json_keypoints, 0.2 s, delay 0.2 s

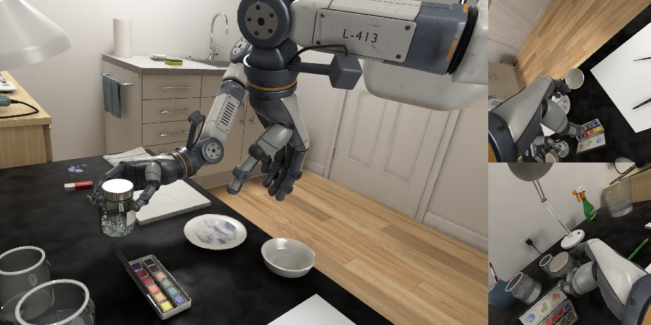R 512 -253 103, 71 62 -33, 67 -74 6, 51, tips 16 15 124, 21 78 125, 3 82 125, -13 80 122, -28 76 109. L 402 -25 204, 33 -13 -93, 94 5 33, 80, tips 15 1 125, 21 -94 125, 4 -95 126, -12 -95 122, -28 -96 106. Camera 703 270 401, -63 -69 -36, -76 64 11
{"right": {"points": [426.3, -327.6, 142.9, 487.9, -226.9, 101.3, 535.4, -279.0, 105.5], "thumb": [16.1, 14.6, 124.3], "index": [20.6, 78.4, 125.3], "middle": [3.2, 82.0, 125.2], "ring": [-13.1, 79.9, 121.6], "little": [-27.8, 75.7, 109.4]}, "left": {"points": [362.1, -9.0, 315.5, 449.4, -22.3, 220.1, 355.1, -27.6, 187.0], "thumb": [15.2, 0.8, 124.5], "index": [21.0, -93.9, 125.3], "middle": [4.1, -94.7, 125.5], "ring": [-12.4, -95.0, 121.5], "little": [-28.1, -96.3, 106.4]}}

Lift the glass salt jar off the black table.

{"right": {"points": [424.0, -290.2, 168.2, 462.8, -183.6, 120.3, 510.0, -212.1, 127.4], "thumb": [16.1, 52.6, 112.3], "index": [20.1, 56.6, 120.4], "middle": [4.0, 68.3, 122.2], "ring": [-12.1, 73.9, 120.6], "little": [-27.8, 75.6, 109.4]}, "left": {"points": [368.9, -5.3, 312.8, 447.2, -39.5, 214.8, 354.4, -16.3, 184.0], "thumb": [15.3, 1.1, 124.5], "index": [20.9, -94.1, 125.2], "middle": [4.1, -94.9, 125.6], "ring": [-12.5, -95.4, 121.6]}}
